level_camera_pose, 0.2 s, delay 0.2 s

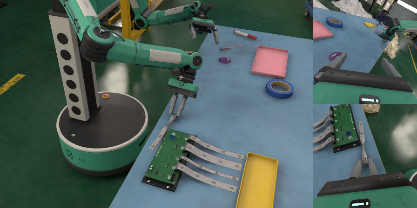R 73 815 986, -29 76 -58, -89 1 46, 21. L 236 740 1443, 10 32 -94, -95 -25 -18, 110. Camera 841, 0 62 79, 100 0 0
R518704497471576442411501546021 L559685611510532406405475482110

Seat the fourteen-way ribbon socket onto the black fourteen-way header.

R518699498471576442411501545000
